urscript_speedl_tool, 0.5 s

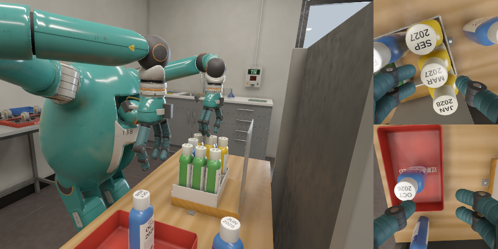R -71 196 459, 0 100 0, 35 0 94, 46, tips 0 -32 145, 12 31 147, -12 31 146. L 103 208 777, 0 100 0, 66 0 75, 46, tips 0 32 145, 12 -31 146, -12 -31 147. Base. Camera 441, 1 23 97, 100 -5 0

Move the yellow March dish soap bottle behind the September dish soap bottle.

speedl(in_tool([0.000, 0.000, 0.000, 0.00, 0.00, 0.00]), a=5) # right
rq_move(162) # right
set_thumb([0.000, 0.000, 0.000]) # right
set_index([0.000, 0.000, 0.000]) # right
set_middle([0.000, 0.000, 0.000]) # right
speedl(in_tool([-0.003, 0.000, 0.051, 0.00, 0.00, 0.00]), a=5) # left
rq_move(226) # left
set_thumb([0.000, -0.022, 0.000]) # left
set_index([0.000, 0.024, 0.000]) # left
set_middle([0.000, 0.026, 0.000]) # left
set_base([0.000, 0.000, 0.000])
